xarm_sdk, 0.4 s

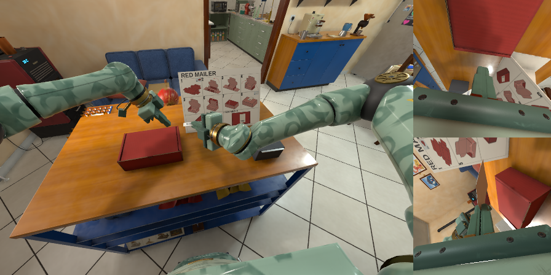R 518 -27 198, 79 51 -35, -41 0 -91, 0. L 579 81 168, 5 -43 -90, 100 1 5, 0. Base. Head -9 47. Camera 139 -11 533, 68 -10 -73, -15 -99 0
right.set_servo_cartesian([518.5, -26.8, 198.3, -111.0, 11.8, -61.8])
right.set_gripper_position(1)
left.set_servo_cartesian([578.7, 81.5, 168.0, 177.0, 25.5, 89.1])
left.set_gripper_position(0)
base.move(0.0, 0.0, 0.0)
head.move(-8.6, 46.8)

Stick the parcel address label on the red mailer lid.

right.set_servo_cartesian([518.0, -27.6, 198.6, -110.9, 11.8, -61.8])
right.set_gripper_position(0)
left.set_servo_cartesian([578.1, 80.6, 168.5, 177.0, 25.5, 89.1])
left.set_gripper_position(2)
base.move(22.6, 94.2, 2.1)
